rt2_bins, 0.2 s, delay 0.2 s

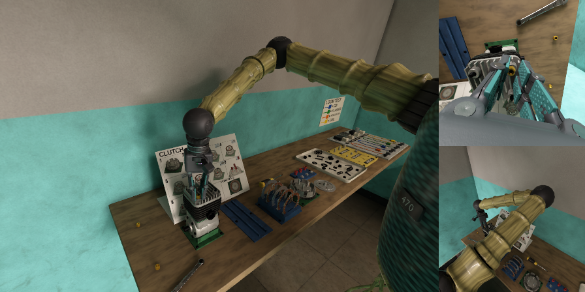R 638 -172 228, 1 0 -100, 90 45 1, 18. Base. Camera 453 347 642, 21 -89 -41, -97 -24 4

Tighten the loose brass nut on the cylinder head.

0 128 128 128 126 128 206 215 128 128 128
